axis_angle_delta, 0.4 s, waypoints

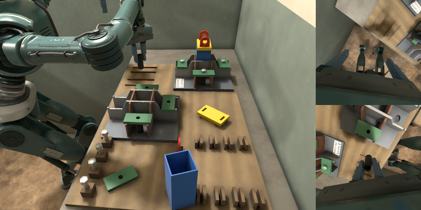R 442 -180 175, 2 0 -100, -99 -12 -2, 23. L 375 76 326, 0 0 -100, -11 -99 0, 110. Base. Camera 227 -968 549, 27 75 -60, 93 -37 -5

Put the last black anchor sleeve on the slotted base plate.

right position: -11.0 -9.9 -0.5; rotation: -0.07 0.18 -0.98 4.0; gripper: 0.0
left position: 0.0 0.0 0.0; rotation: 0.65 -0.76 0.09 0.1
base: 0.0 0.0 0.0
